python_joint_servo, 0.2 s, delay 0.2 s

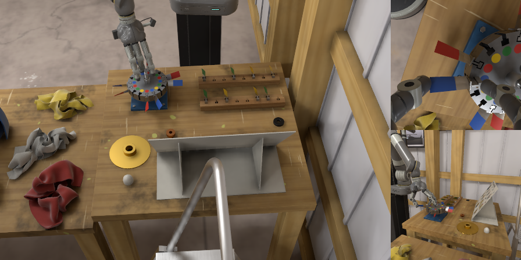R joints 71 22 47 121 -23 45 -59, 487 -194 106, 16 10 -98, 86 47 18, 68, tips 0 -46 176, 30 95 176, 0 45 178, -30 95 176. Torso joints 749. Base. Camera 1717 162 1217, -63 -7 -77, -8 100 -3
arm.servo_j([1.244, 0.380, 0.827, 2.109, -0.397, 0.787, -1.028])
arm.gripper.move(0.068)
arm.move_thumb(0.000, -0.046, 0.176)
arm.move_index(0.030, 0.095, 0.176)
arm.move_middle(0.000, 0.045, 0.178)
arm.move_ring(-0.030, 0.095, 0.176)
torso.move(0.749)
base.move(0.000, 0.000, 0.000)

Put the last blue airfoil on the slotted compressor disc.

arm.servo_j([1.236, 0.389, 0.818, 2.118, -0.402, 0.768, -1.016])
arm.gripper.move(0.053)
arm.move_thumb(0.000, -0.040, 0.175)
arm.move_middle(0.000, 0.035, 0.177)
